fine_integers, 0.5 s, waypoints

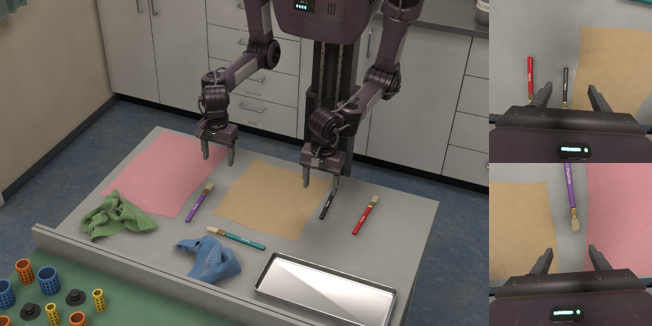R 403 -185 931, 0 0 -100, 0 -100 0, 70. L 422 134 946, 0 0 -100, 0 -100 0, 70. Base. Camera 1699 501 2069, -71 -33 -62, -41 91 -1
40276,-18496,93073,31407,-3,-69,7000,42175,13430,94607,-31398,2,59,7000,0,0,0

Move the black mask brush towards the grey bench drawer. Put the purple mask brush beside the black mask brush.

47941,-19263,91587,31403,877,-50,4300,38168,14028,91821,-31398,-327,3,4314,5,9,-2
